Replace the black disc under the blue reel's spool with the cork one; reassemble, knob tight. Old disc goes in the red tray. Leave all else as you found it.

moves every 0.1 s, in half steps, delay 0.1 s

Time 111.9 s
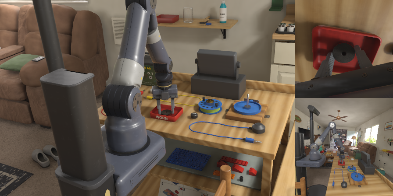C526 R506689595500600500600500496050e490555560

hold
hold
R501486498
R501472498
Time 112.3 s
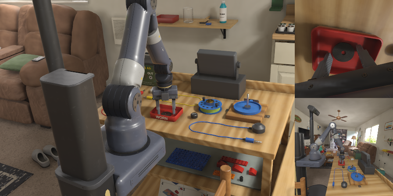C526 R506689595500600500600500496058e491555560

R499460497
R496452500500500500510
R478454513
R456462530
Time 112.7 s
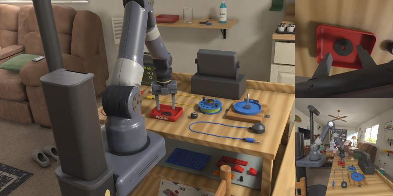C526 R506681595500600500600500496058e488551554

R437476542
R427492548
R423502551
R423504551
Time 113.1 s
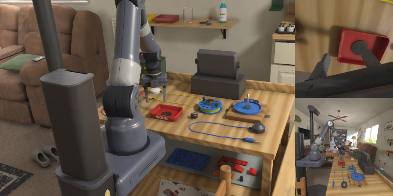C526 R493676604500600499600500496068e480549555

R423504551502500501500
R425504552
R429504547
R439504541
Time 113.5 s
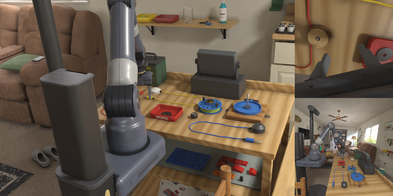C526 R476677615500600500600500496068e472553562

R451502531
R468500520
R485498508
hold
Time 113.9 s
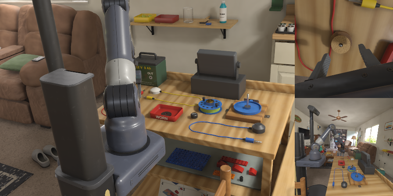C526 R465678623500600500600500496068e467556566

R501500498
hold
R501502498
R501516503
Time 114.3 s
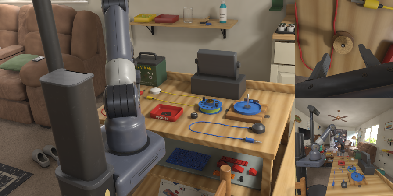C526 R465678623500600500600500496068e466556566

R499532506
R500538504
R500532500
R501518498
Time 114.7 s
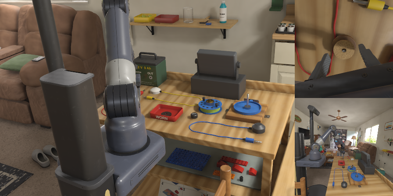C526 R465684624500600500600500496068e466560570

hold
hold
R501498498500500500497
hold
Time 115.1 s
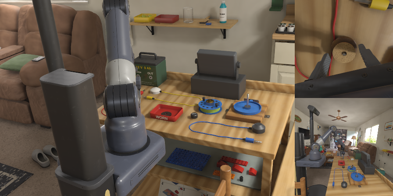C526 R465686624500600500600500496068e466561572

R501498498500500500497
R501498498500500500497
hold
R502498496500500500497
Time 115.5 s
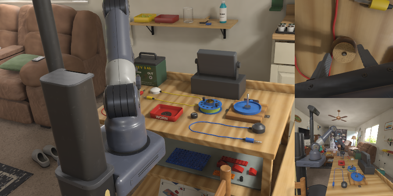C526 R465686625500600500600500496062e466561572

hold
R501498498500500500497
hold
R501500498502500501497
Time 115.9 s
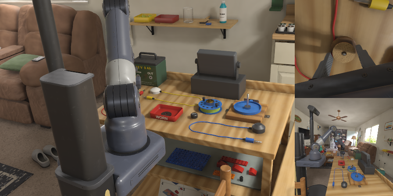C526 R465686624500600500600500496056e466561572

hold
R502498496500500500497
R501498498
R501498498500500500497
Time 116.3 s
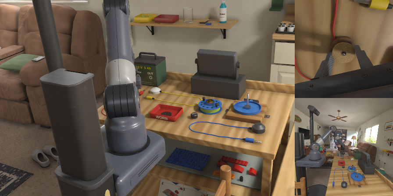C526 R465686624500600500600500496050e466561572

hold
R501498498500500500497
R501496498500500500497
R501480498
R506462496500500500497
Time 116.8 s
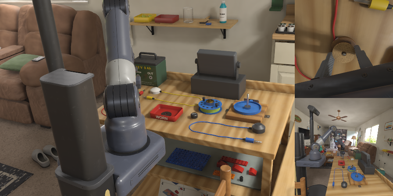C526 R465686624500600500600500496049e466561572

R530452488
R559452480
R582466474
R596480470
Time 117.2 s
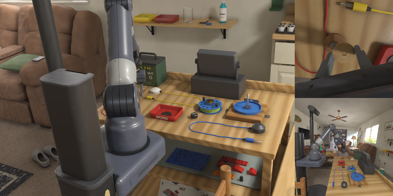C526 R473676622500600500600500496049e469556566

R601488468
R601488468
R602490466
R599490467
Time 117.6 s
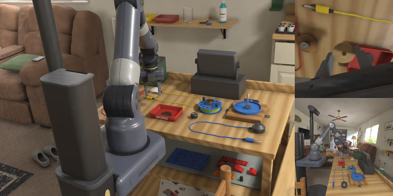C526 R495673615500600500600500496049e480553560

R601490468
R601490468
R598490469
R601490468
